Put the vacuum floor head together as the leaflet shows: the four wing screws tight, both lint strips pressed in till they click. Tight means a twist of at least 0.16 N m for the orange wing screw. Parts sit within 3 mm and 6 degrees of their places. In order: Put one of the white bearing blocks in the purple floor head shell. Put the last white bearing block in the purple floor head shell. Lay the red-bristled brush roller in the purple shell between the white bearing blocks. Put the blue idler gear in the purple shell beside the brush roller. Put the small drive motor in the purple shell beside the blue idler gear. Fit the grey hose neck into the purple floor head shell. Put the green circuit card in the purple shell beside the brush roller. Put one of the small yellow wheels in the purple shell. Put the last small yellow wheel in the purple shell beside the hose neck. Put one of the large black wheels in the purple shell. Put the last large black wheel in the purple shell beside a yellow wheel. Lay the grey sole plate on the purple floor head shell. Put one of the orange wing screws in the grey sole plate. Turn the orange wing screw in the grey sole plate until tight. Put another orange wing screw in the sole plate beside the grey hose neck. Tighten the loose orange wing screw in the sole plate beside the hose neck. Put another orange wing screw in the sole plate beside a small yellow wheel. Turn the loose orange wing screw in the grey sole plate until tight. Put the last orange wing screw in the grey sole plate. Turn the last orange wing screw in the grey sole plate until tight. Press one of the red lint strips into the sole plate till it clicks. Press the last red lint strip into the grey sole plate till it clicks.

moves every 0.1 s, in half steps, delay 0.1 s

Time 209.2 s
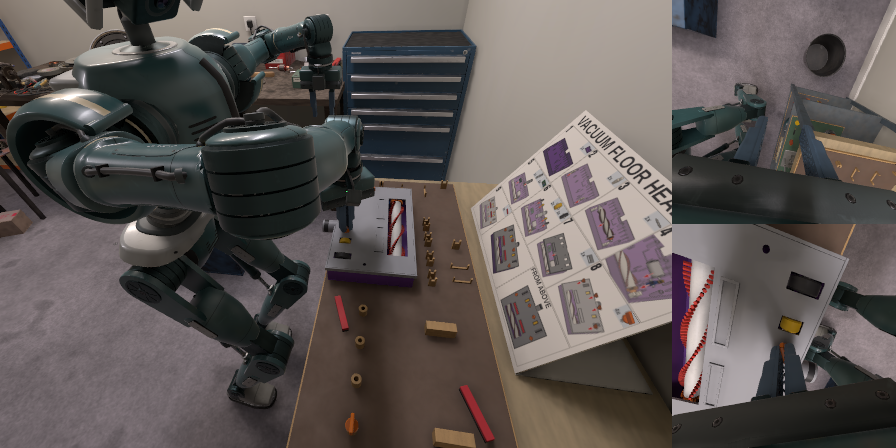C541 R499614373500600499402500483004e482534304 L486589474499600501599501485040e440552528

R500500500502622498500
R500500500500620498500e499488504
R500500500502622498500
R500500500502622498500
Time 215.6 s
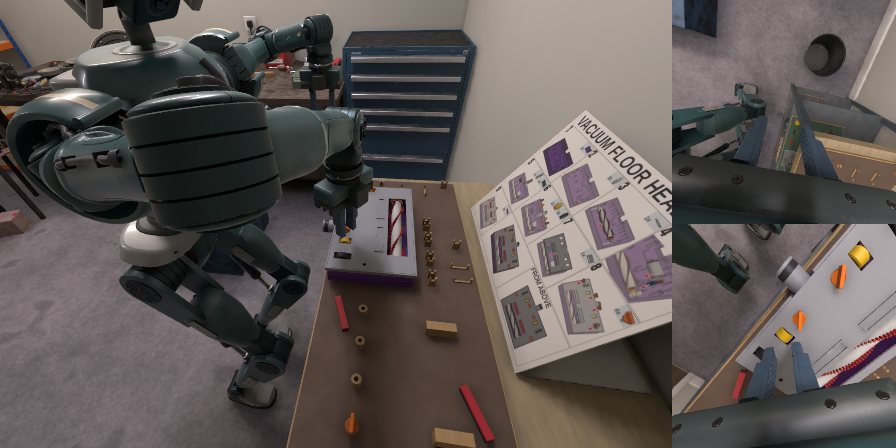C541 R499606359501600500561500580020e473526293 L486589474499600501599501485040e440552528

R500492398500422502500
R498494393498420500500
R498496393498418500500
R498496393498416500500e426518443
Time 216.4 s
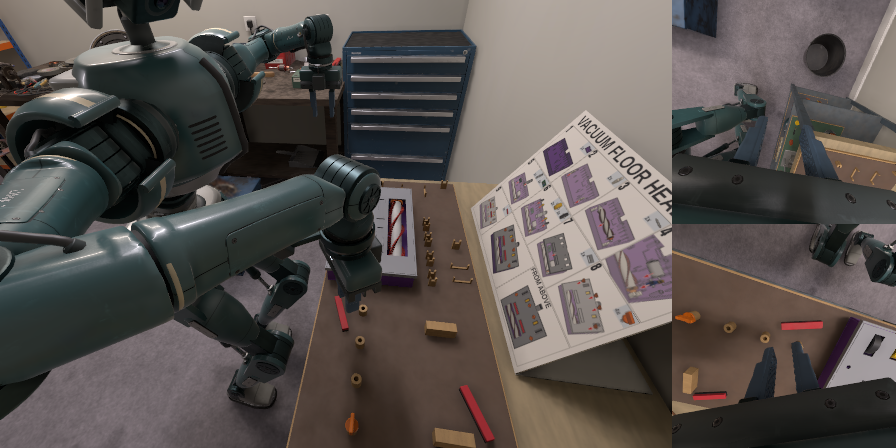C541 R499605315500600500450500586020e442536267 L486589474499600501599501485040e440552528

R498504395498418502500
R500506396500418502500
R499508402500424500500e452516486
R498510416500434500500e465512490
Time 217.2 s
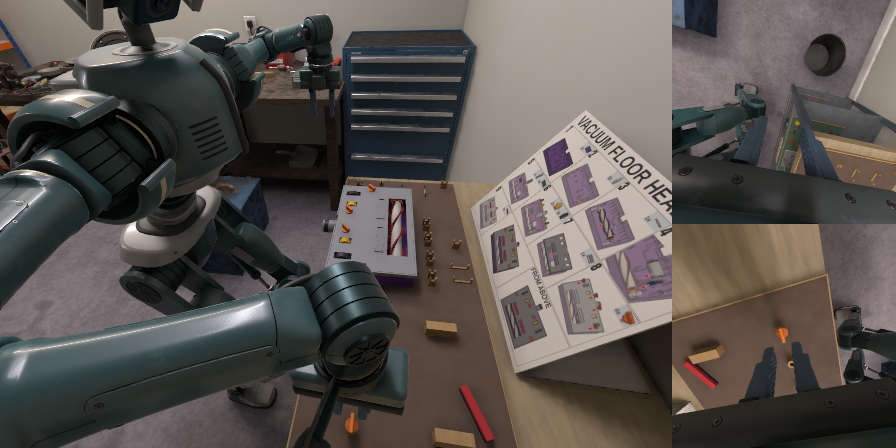C541 R498608282500600500401500517020e427542262 L486589474499600501599501485040e440552528

R500502498
hold
hold
R502516500
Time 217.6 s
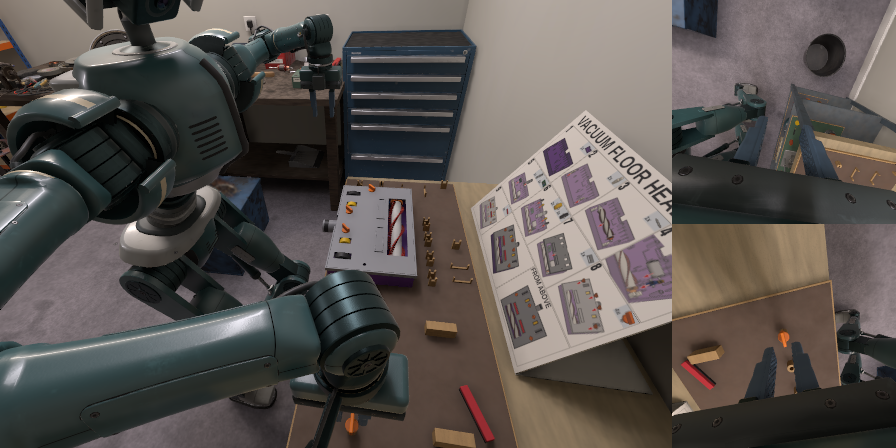C541 R498608282500600499401500516020e427542262 L486589474499600501599501485040e440552528

R503530503
R502536502
R500534500
R500532500
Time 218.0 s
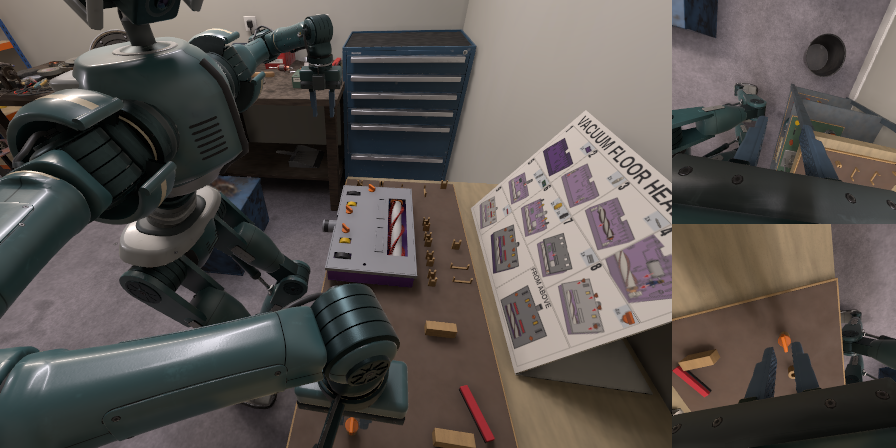C541 R499615282500600500401500516020e428544262 L486589474499600501599501485040e440552528

R500528500
R500522500
R500514500500500500480
R500506500
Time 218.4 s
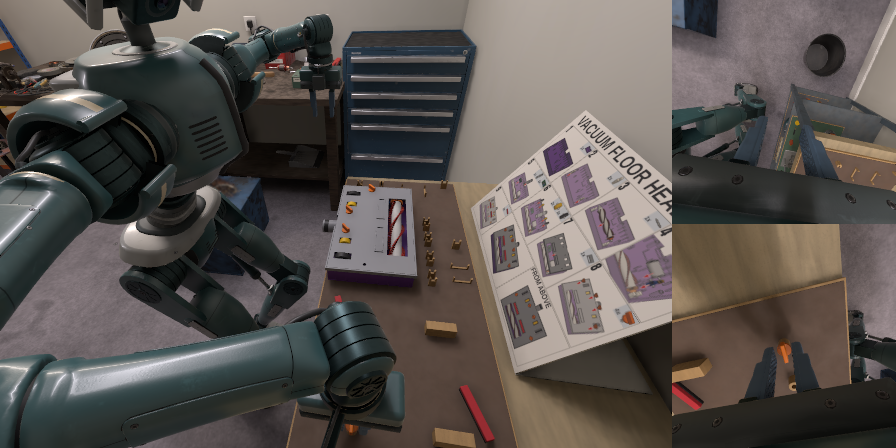C541 R499620282500600500401500516020e429544262 L486589474499600501599501485040e440552528

hold
R500502500
hold
hold
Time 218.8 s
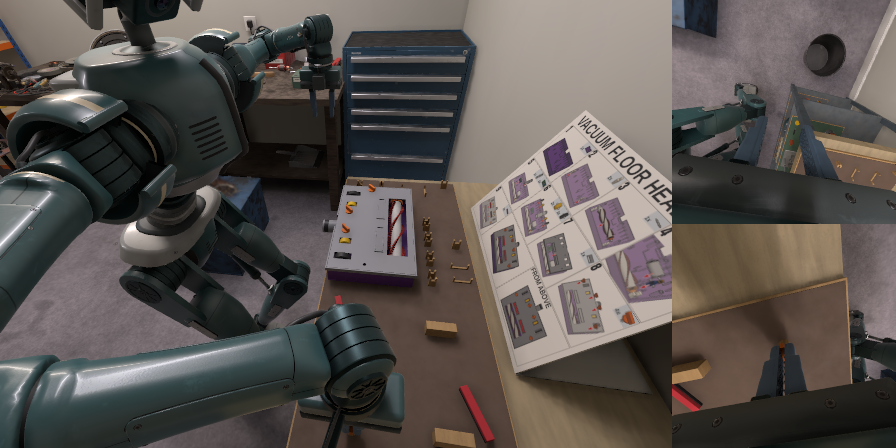C541 R499620282500600500401500516004e429545262 L486589474499600501599501485040e440552528

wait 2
R500488500
R500474500
R500456502
R500444502
R500438500
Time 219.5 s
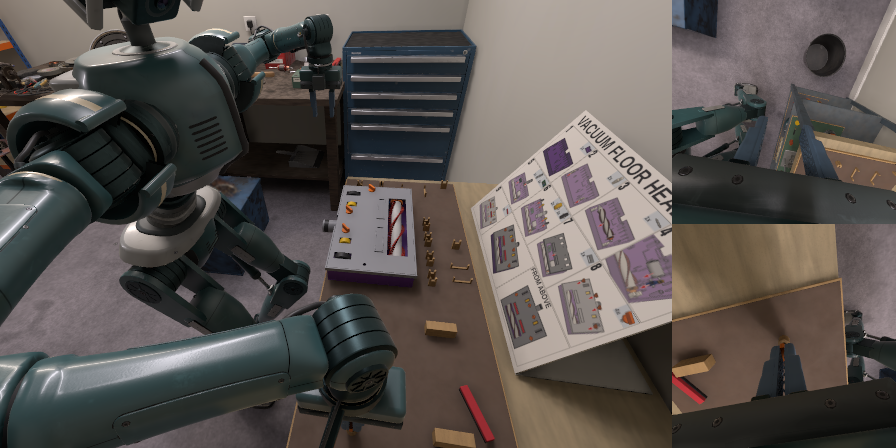C541 R499615282500600500401500516004e428544262 L486589474499600501599501485040e440552528

R502440502
R502456519500490500500e505480503
R504472538500480500500e515480505
R509482563500466500500
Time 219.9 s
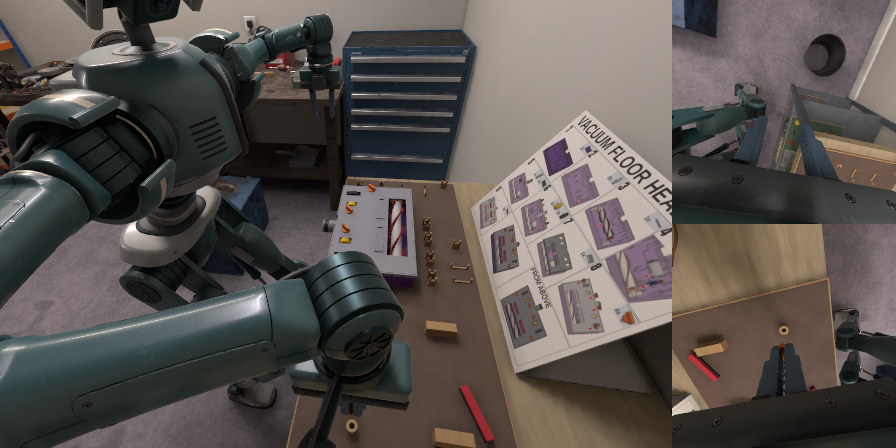C541 R499603285500600499401500511004e428540262 L486589474499600501599501485040e440552528

R513488581500456500500
R515490599500448500500
R515492610500442500500
R515494612500440500500
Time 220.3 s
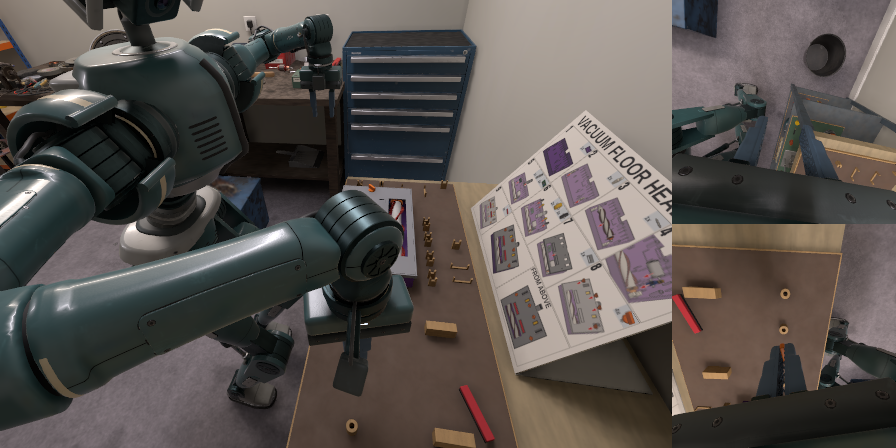C541 R501600300500600499401500483004e435537264 L486589474499600501599501485040e440552528

R515496612502442500500e572474536
R516500614502442500500e578472545
R515502610500442500500
R515504603500444500500
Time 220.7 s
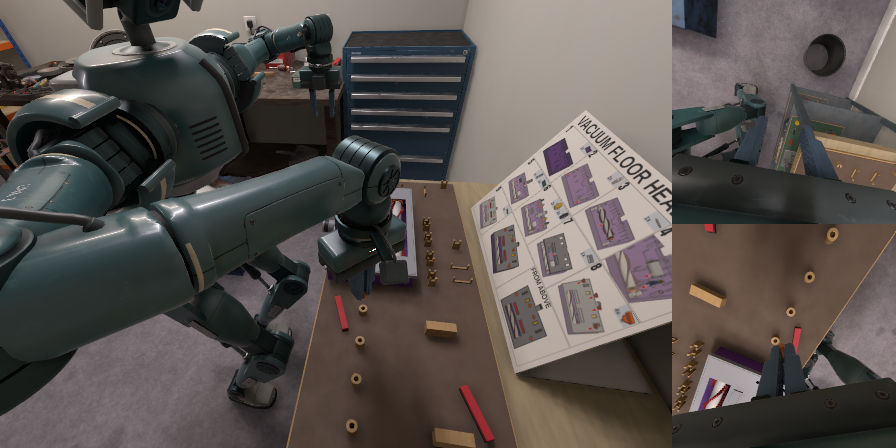C541 R505600327500600499421499439004e456531275 L486589474499600501599501485040e440552528

R513506593502450498500
R511510574502462498500
R509512555500472500500
R505516534500482500500
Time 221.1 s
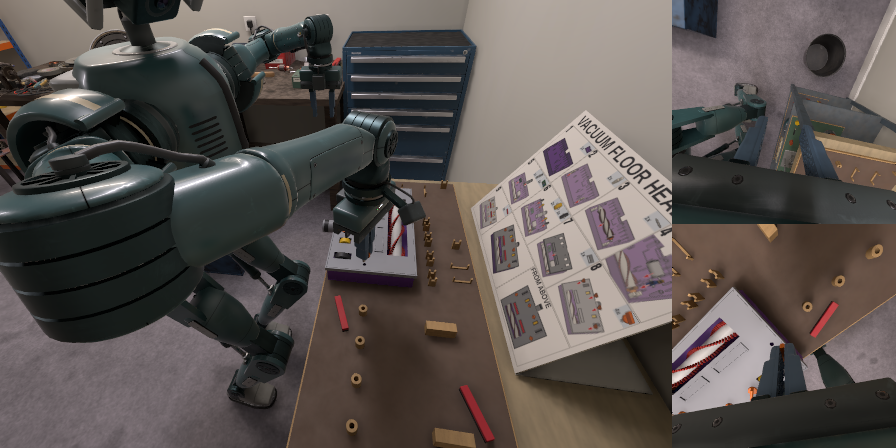C541 R507601345501600499446500416004e467531284 L486589474499600501599501485040e440552528

R502518519500488500500
R500524508
R502528502e505506503
R502526500e504506501
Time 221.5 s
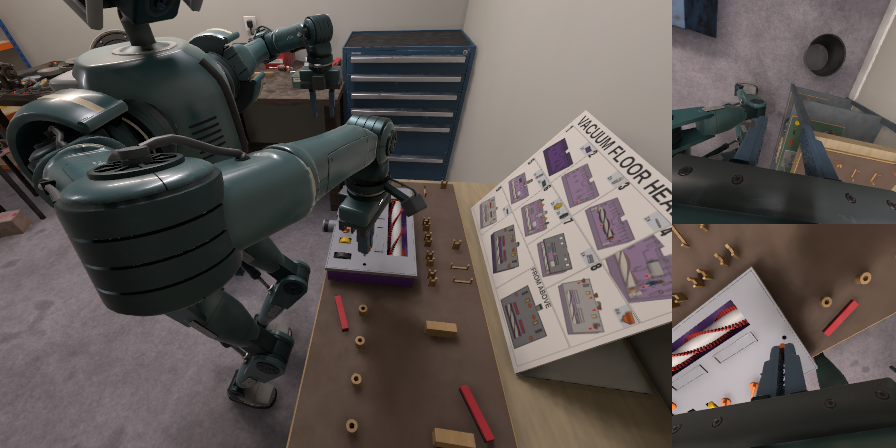C541 R508606348500600499452499412004e470533286 L486589474499600501599501485040e440552528

R500516500e502504500
R500508498
hold
R500500500
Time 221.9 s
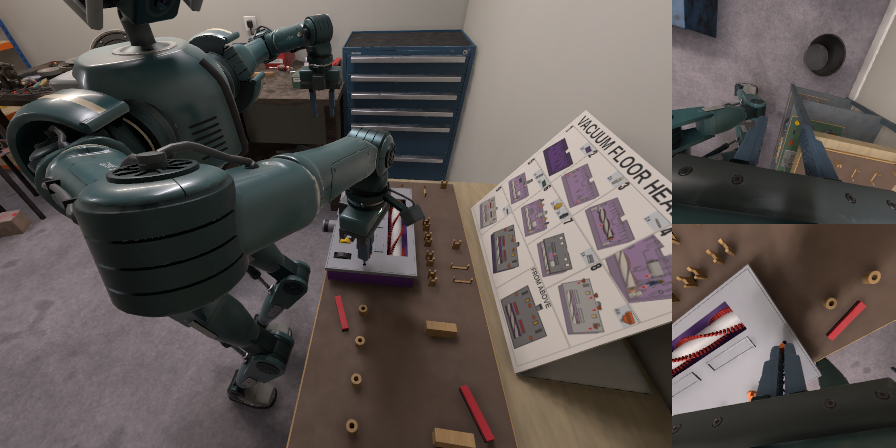C541 R508609348500600499452499412004e470533287 L486589474499600501599501485040e440552528

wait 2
R500502498
R500506498
R500508498
R500508498
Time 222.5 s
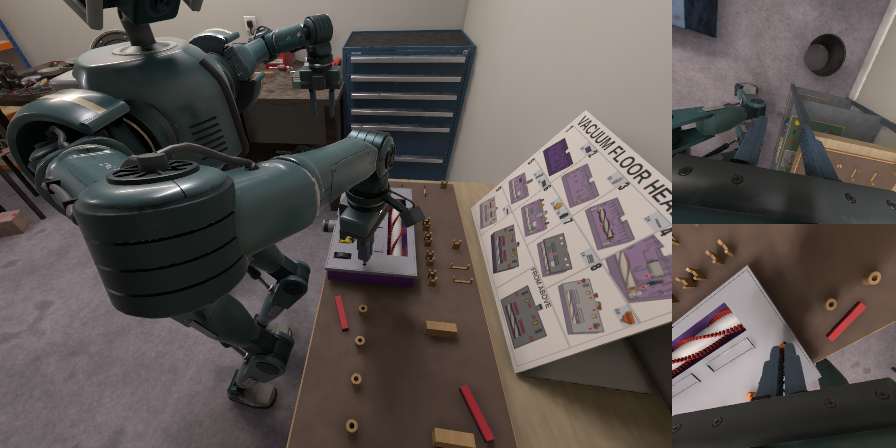C541 R508610348500600499452499412004e470534286 L486589474499600501599501485040e440552528

R500508500
R500510500
R500510500
R500508500
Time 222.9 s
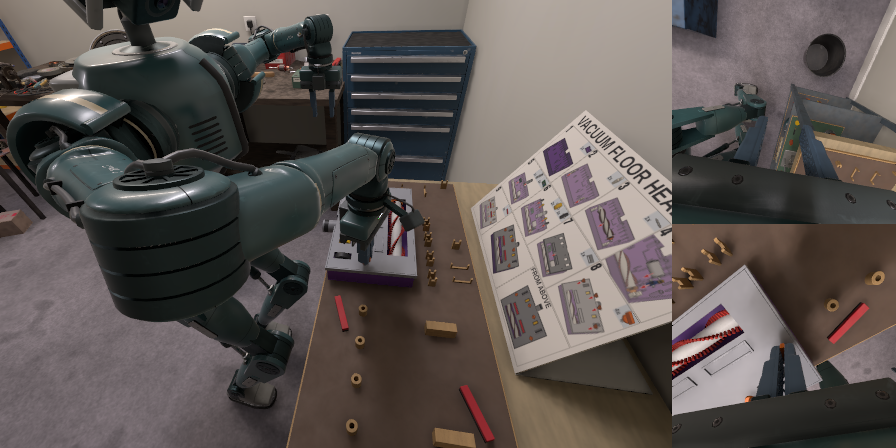C541 R508611348500600499452499412004e470535286 L486589474499600501599501485040e440552528

R500508500
hold
R500502500
hold
